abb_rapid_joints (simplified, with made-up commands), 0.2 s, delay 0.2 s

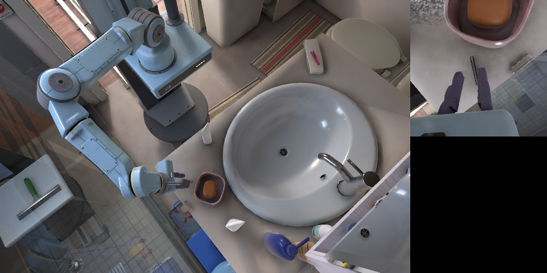R joints 71 66 61 91 -41 55 90, 568 -253 888, 28 49 -83, 86 -51 0, 26. Torso joints 521. Camera 770 -231 1755, -31 16 -94, 64 77 -8
MoveAbsJ [71.0,66.4,60.7,90.6,-40.7,55.3,90.5], v10, fine, tool0;
g_MoveTo 26.0;
Set_torso [520.8];

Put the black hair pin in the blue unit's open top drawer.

MoveAbsJ [71.1,66.8,60.4,90.7,-40.9,55.2,89.8], v30, fine, tool0;
